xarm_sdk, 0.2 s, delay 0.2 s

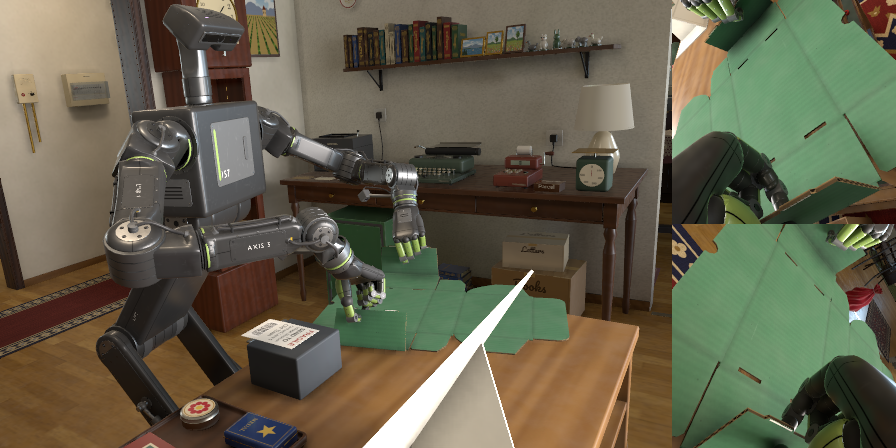R 471 -199 42, 23 -14 -96, 18 98 -10, 0, tips 17 31 107, 20 47 107, 7 44 63, -10 43 56, -22 42 51. L 467 151 40, 14 13 -98, -19 98 10, 0, tips 18 -31 107, 20 -46 105, 6 -46 63, -10 -43 56, -22 -42 51. Base. Camera 817 -1119 490, -38 89 -25, 93 37 -7
right.set_servo_cartesian([470.7, -199.0, 42.1, -174.0, 14.4, 171.0])
right.set_gripper_position(0)
right.move_thumb(17.0, 31.0, 106.9)
right.move_index(19.8, 47.4, 106.9)
right.move_middle(6.5, 44.5, 62.9)
right.move_ring(-10.3, 43.3, 55.6)
right.move_little(-21.9, 41.7, 50.8)
left.set_servo_cartesian([467.5, 150.8, 40.1, 174.1, 9.0, -169.9])
left.set_gripper_position(0)
left.move_thumb(17.8, -31.2, 106.7)
left.move_index(20.4, -45.9, 105.5)
left.move_middle(6.4, -45.6, 63.3)
left.move_ring(-9.7, -42.5, 55.8)
left.move_little(-21.9, -41.7, 51.2)
base.move(0.0, 0.0, 0.0)

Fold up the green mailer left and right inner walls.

right.set_servo_cartesian([471.0, -197.5, 41.5, -174.2, 14.4, 170.9])
right.set_gripper_position(4)
right.move_thumb(18.1, 34.9, 103.7)
right.move_index(21.0, 40.6, 102.0)
right.move_ring(-10.6, 43.6, 55.3)
right.move_little(-21.2, 40.9, 51.5)
left.set_servo_cartesian([468.4, 150.5, 39.4, 174.2, 9.0, -169.7])
left.move_thumb(17.7, -35.0, 103.5)
left.move_index(21.2, -40.8, 102.0)
left.move_middle(6.4, -45.1, 62.6)
left.move_ring(-9.8, -42.7, 55.5)
left.move_little(-21.4, -41.0, 51.5)
base.move(15.6, 109.0, -13.7)
